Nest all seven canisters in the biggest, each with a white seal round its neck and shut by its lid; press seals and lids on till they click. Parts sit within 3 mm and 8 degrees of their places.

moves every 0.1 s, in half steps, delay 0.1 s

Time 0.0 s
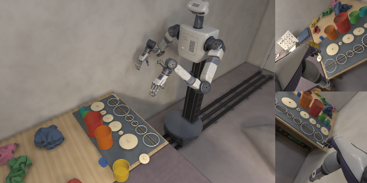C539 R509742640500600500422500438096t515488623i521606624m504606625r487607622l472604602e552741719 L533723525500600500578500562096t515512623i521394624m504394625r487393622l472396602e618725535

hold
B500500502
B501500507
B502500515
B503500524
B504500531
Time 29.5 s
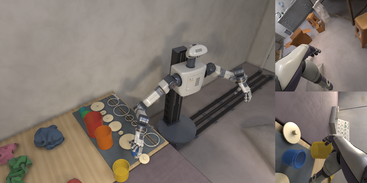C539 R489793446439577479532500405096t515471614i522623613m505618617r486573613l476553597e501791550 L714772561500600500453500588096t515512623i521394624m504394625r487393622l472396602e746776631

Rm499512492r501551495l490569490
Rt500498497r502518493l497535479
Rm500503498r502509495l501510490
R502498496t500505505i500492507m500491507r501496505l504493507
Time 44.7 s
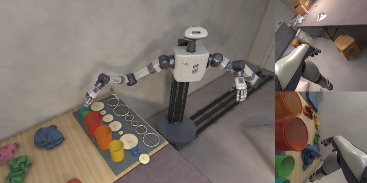C539 R400754528436576495489484402096t515487623i524606624m506606625r490541568l478539562e480757608 L676734523500600500494500600096t515512623i521394624m504394625r487393622l472396602e734738573

R488518518496504498500i500484501m500488500
R483532527492512496500t500513500i500489500m500488500
R478540535487522492500t500510500i500490500m500488500
R477544536483528487500t500510500i500489500m500488500
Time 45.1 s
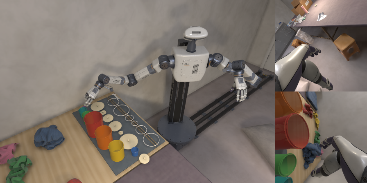C539 R398758532437578495484481403072t515502625i524589626m506591625r490540566l478539560e482761609 L676734523500600500494500600096t515512623i521394624m504394625r487393622l472396602e734738573

R477540536482530486500t500507500i500501500m500493500
R479536532482530488500t501515499i500496499m500494499r500500499l501500499
R481534531482532488500t500502500i500497500m500496500r499500500l501500500
R482532530481532487500t500502500
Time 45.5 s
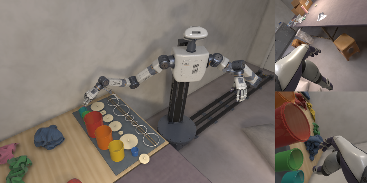C539 R393766540444583497462471412050t515516624i524582625m506580625r490540566l479539559e487767608 L676734523500600500494500600096t515512623i521394624m504394625r487393622l472396602e734738573

R481528528481532487500t501513498i500493500m500492499r500500499l500500499
R481528528481532487500t500500499i500499500m500500501r500500499l500499500
R481528528482532486500t500497500m500502500r500500501
R482526530482532486500r500500501l500500501
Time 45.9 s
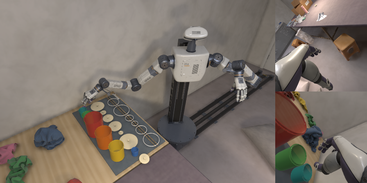C539 R390773546452587497441465428042t515520624i524577626m506576625r490540565l479539559e491771604 L676734523500600500494500600096t515512623i521394624m504394625r487393622l472396602e734738573

R484524529481532487500
R483524527482532488500
R483522527482532488500
R483524527481532487500
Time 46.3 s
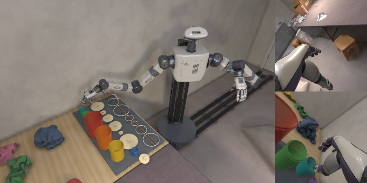C539 R387778551459591495423463448048t515515624i524578626m506579625r490540566l478539560e493773599 L676734523500600500494500600096t515512623i521394624m504394625r487393622l472396602e734738573

R482524530481532487500
R482522530481532487500
R481522531483532487500
R481524531482532486500
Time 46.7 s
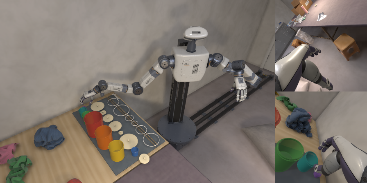C539 R383782557466594490411465472048t515515624i524578626m506579625r490540566l478539560e494773594 L676734523500600500494500600096t515512623i521394624m504394625r487393622l472396602e734738573

R481522531481532487500
R480522534481532487500
R480524534482530488500
R478524535482530488500
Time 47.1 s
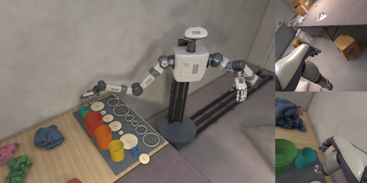C539 R380787564473595484404472497048t515515624i524578626m506579625r490540566l478539560e493771590 L676734523500600500494500600096t515512623i521394624m504394625r487393622l472396602e734738573

R478526538482532486500
R476528539482532486500
R476532542482532486500
R478542538483530487500
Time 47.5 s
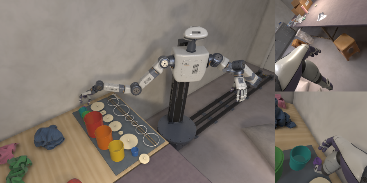C539 R375793571478595477404483522048t515515624i524578626m506579625r490540566l478539560e490766589 L676734523500600500494500600096t515512623i521394624m504394625r487393622l472396602e734738573

R480550534485526489500
R486554522490518493500
R490544507
R494528499
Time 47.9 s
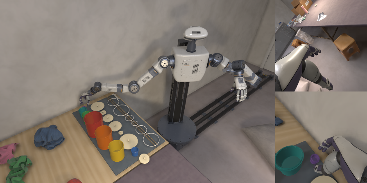C539 R372803577480594471408492538048t515515624i524578626m506579625r490540566l478539560e487763590 L676734523500600500494500600096t515512623i521394624m504394625r487393622l472396602e734738573

hold
R500502500
hold
hold
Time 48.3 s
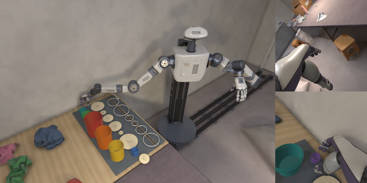C539 R371805577480594471408492538048t515515624i524578626m506579625r490540566l478539560e486763590 L676734523500600500494500600096t515512623i521394624m504394625r487393622l472396602e734738573

R499506498
R497512495
R493518493
R491522491
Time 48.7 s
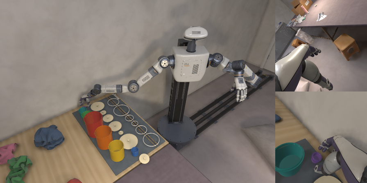C539 R371807576480594471408492538048t515515624i524578626m506579625r490540566l478539560e485762590 L676734523500600500494500600096t515512623i521394624m504394625r487393622l472396602e734738573

R494522492500500503500
R497516495
R499510498
hold
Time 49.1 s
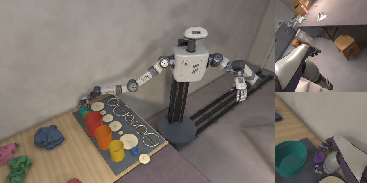C539 R370811575479593471408491538048t515515624i524578626m506579625r490540566l478539560e484760591 L676734523500600500494500600096t515512623i521394624m504394625r487393622l472396602e734738573

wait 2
Rt500506500i500495500m500495500
hold
Rt500505500i500495500m500496500
Rt500504500i500494500m500496500
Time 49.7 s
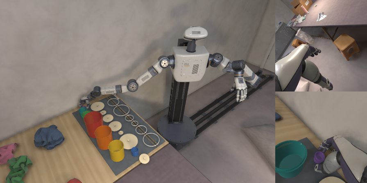C539 R370811575479593471408491538040t515520624i524575626m506575625r490540566l478539560e484760591 L676734523500600500494500600096t515512623i521394624m504394625r487393622l472396602e734738573

Rt500504500i500494500m500496500
Ri500494500m500496500
Rt500499500i500499500m500496500
Rm500496500
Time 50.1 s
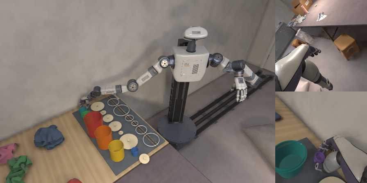C539 R370811575479593471408491538032t515522625i524569626m506570625r490540566l478539560e484760591 L676734523500600500494500600096t515512623i521394624m504394625r487393622l472396602e734738573

Rm500496500
Rt500502500i500498499m500501500
Rt500507499i500496499m500499499r500501499l501500498
Rt500506499r500500497l501500497
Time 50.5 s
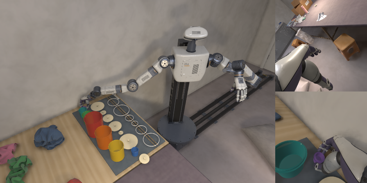C539 R370811575479593471408491538032t515521625i524569625m506568625r490540566l478539560e484760591 L676734523500600500494500600096t515512623i521394624m504394625r487393622l472396602e734738573

Rr500500497
Rr500500497l500500498
Ri499496499l500501498
Rr500501498
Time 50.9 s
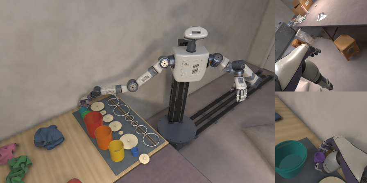C539 R370811575479593471408491538030t515523624i524568625m506567625r490540562l479539556e484760591 L676734523500600500494500600096t515512623i521394624m504394625r487393622l472396602e734738573

Rt501505499r500501498l500501498
R502498499
R507486500r500501498
R519472499m500498500
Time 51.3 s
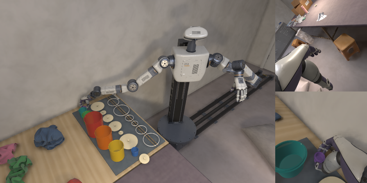C539 R370810575479593471408491538030t515523624i524568625m506567625r490541560l478541554e485761590 L676734523500600500494500600096t515512623i521394624m504394625r487393622l472396602e734738573

R544462500
R573458502i499495500l500500499
R596464503t501506499i499495499
R607470502t501507499i499494499m500498499r500501499
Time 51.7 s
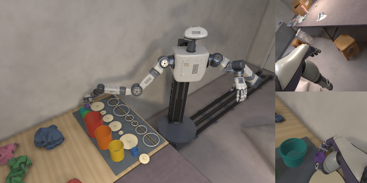C539 R383802575478593471408490538029t515523624i523568626m506567625r490542559l478541554e498774586 L676734523500600500494500600096t515512623i521394624m504394625r487393622l472396602e734738573

R610484502l501501499
R611494504r500500499
R611508504
R608516504
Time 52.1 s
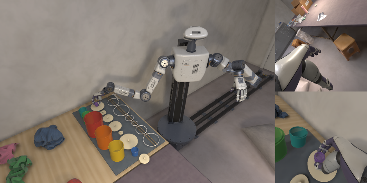C539 R403800575478593471408490538029t515523624i523568626m506566625r490542558l479541553e512783584 L676734523500600500494500600096t515512623i521394624m504394625r487393622l472396602e734738573

R598526503
R586530503
R561530503
R538526502
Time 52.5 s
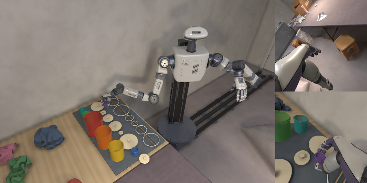C539 R423805576478593471408490538029t515523624i523568626m506566625r490542558l479541553e534791583 L676734523500600500494500600096t515512623i521394624m504394625r487393622l472396602e734738573

R518516502
hold
R500500500499500498500
hold
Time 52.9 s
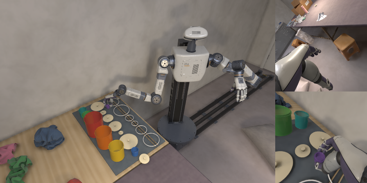C539 R425807576479593471408491538029t515523624i523568626m506566625r490542558l479541553e537792584 L676734523500600500494500600096t515512623i521394624m504394625r487393622l472396602e734738573

hold
R498508501
R498516501
R500522500
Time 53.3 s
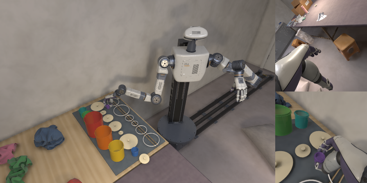C539 R425808576479593471408491538029t515523624i523568626m506566625r490542558l479541553e537792584 L676734523500600500494500600096t515512623i521394624m504394625r487393622l472396602e734738573

R500518500
R500512500
hold
hold
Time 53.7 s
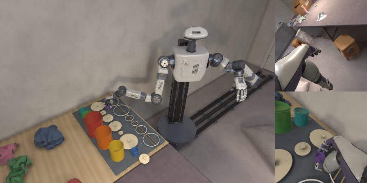C539 R425811576479593471408491538028t515523624i523568626m506566624r490542558l479541553e538792584 L676734523500600500494500600096t515512623i521394624m504394625r487393622l472396602e734738573

hold
Rt500505499i500496499m500499500
Rt500502500i500499500
Rt500499500i500501500m500501500
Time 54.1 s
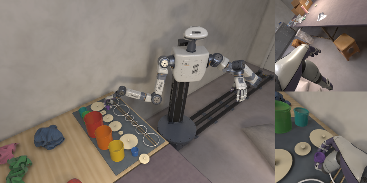C539 R425811576479593471408491538029t515523624i524568626m506566625r490542558l479541553e538792584 L676734523500600500494500600096t515512623i521394624m504394625r487393622l472396602e734738573

Rt500497500i500503500m500503500
Rt500495500i500505500m500505500
Rt500490500i500512499m500512500r500500502l500498502
Rt500493500r500500504l500499504
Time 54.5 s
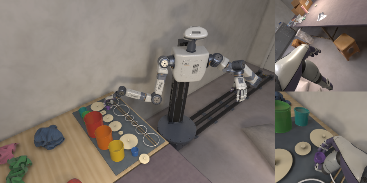C539 R425812576479593471408491538041t515517624i524575626m506573625r490542559l479541553e538792584 L676734523500600500494500600096t515512623i521394624m504394625r487393622l472396602e734738573

Ri500506500m500507501r500499504
Rr499500503l500500503
hold
Ri500499500r500500502l500500502
hold
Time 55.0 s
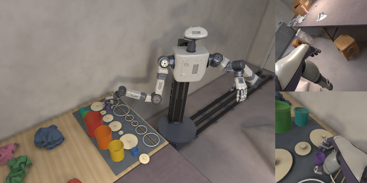C539 R425811576479593471408491538052t515513624i524580625m506580626r490541564l478540558e538792584 L676734523500600500494500600096t515512623i521394624m504394625r487393622l472396602e734738573

R500496500
R500484500r500499501l500499501
R501470502502500499500
R502468506510500493500r500499501l501499501
R504472512520500486500
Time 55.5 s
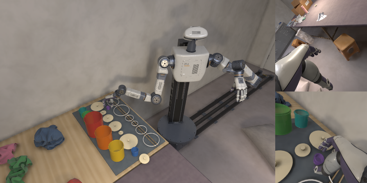C539 R426807576481594473408492538052t515513624i524580625m506580626r490540565l478539560e536792584 L676734523500600500494500600096t515512623i521394624m504394625r487393622l472396602e734738573

R505478514529500482500r500500501
R505484514529500479500
R506490515528500480500
R506492515523500484500
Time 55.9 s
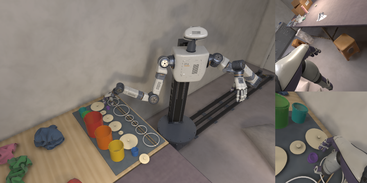C539 R427804579492599489407497537052t515513624i524580625m506580626r490540566l479539560e530790583 L676734523500600500494500600096t515512623i521394624m504394625r487393622l472396602e734738573

R508498514516500488500
R507504513510500493500
R504506509505500497500
R501502504
